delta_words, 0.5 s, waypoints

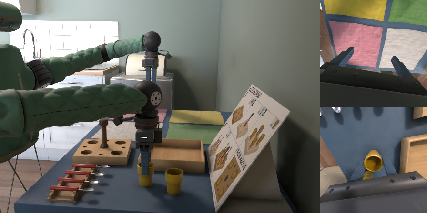R -35 364 827, 0 100 0, 5 0 100, 49. L -40 219 1547, 0 100 0, -21 0 -98, 110. Base. Camera 419, 0 22 98, 100 -2 0

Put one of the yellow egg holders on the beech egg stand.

R up 18 near 1 close 5 L right 0 tipaway 0 B500500500
